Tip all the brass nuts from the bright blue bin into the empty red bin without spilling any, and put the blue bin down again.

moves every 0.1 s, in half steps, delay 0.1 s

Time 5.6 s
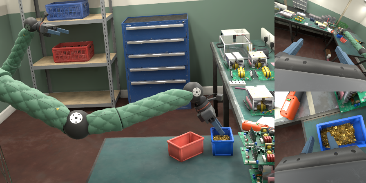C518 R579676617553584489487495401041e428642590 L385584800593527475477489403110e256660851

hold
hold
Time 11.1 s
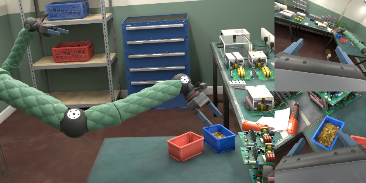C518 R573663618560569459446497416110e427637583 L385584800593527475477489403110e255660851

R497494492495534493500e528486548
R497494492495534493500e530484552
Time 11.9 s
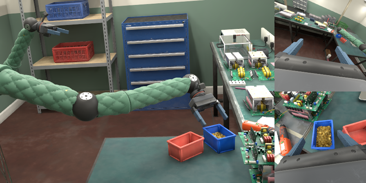C518 R572663616537559429412499453110e437627598 L385584800593527475477489403110e256660851

R493494497495522497500
R494496499498514498500
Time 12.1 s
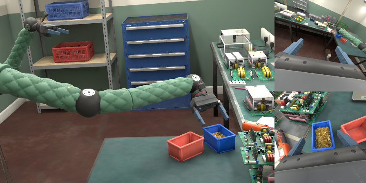C518 R572663615531557424407500462110e439625603 L385584800593527475477489403110e256660852

hold
hold
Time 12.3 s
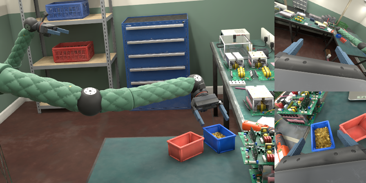C518 R572663615528557422406500466110e440625606 L385584800593527475477489403110e256660852

hold
L498498500
R496496503 L498498500
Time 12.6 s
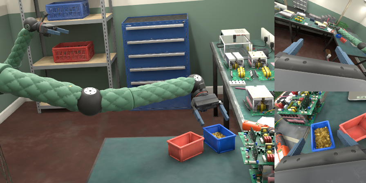C518 R572663615528557422406500466110e440625606 L385584800593527475477489403110e256660852

R497496505
hold
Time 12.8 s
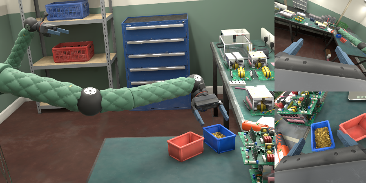C518 R572663615528557422406500466110e440625607 L385584800593527475477489403110e256660852

hold
R497502492e507496521
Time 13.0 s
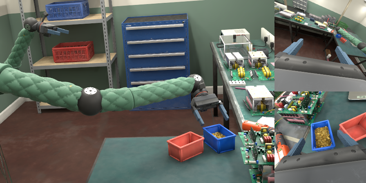C518 R572663616528557422406500466110e440625607 L385584800593527475477489403110e256660852

R500510484498502498500e508490523
R502520473e508492523
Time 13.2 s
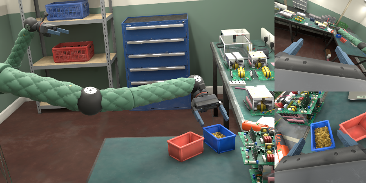C518 R572664615528556422406500466110e440624606 L385584800593527475477489403110e256660852

R506528471e509496529
R505532469e509500529
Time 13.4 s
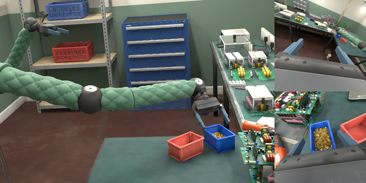C518 R573667612527555421406500467110e440623606 L385584800593527475477489403110e256660851

R504528473e511498531
R503522477e511498533
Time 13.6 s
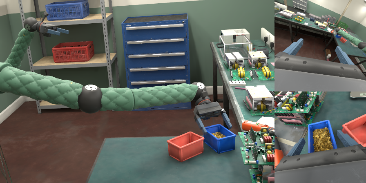C518 R574671608527555421406500467110e440622607 L385584800593527475477489403110e256660851

R502514484e511500535
R500510490e509504535
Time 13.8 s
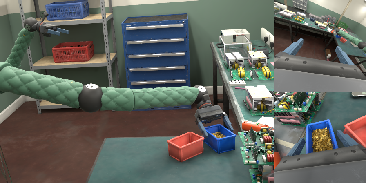C518 R574674606527555421406500467110e441621607 L385584800593527475477489403110e256660852

R499504494e511504535
hold
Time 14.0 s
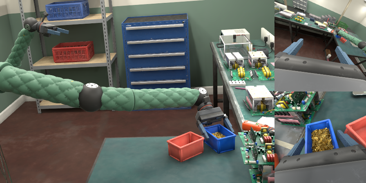C518 R575675605527555421406500467110e441621608 L385584800593527475477489403110e256660851

R496494499
hold
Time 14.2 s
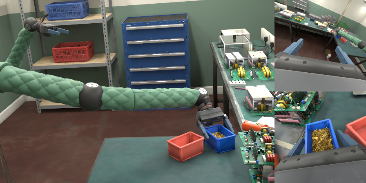C518 R575675605527556421406500467110e441620608 L385584800593527475477489403110e256660852

R496496501500500500460
R496496501500500500460
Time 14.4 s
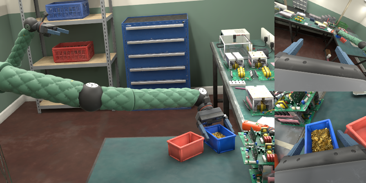C518 R575675605527556422406500467110e441620607 L385584800593527475477489403110e256660852

R496496501500500500460
R496494501500500498460
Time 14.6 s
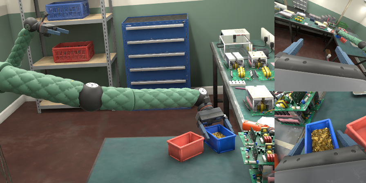C518 R575676605527556422406500467096e441620608 L385584800593527475477489403110e256660852

R496494501500500498460
R496494501500500500490
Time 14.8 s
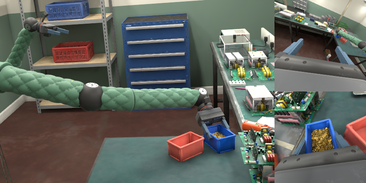C518 R575676605527556422406500467082e441620608 L385584800593527475477489403110e256660852

R496494501500500498490
R496494501500500498490
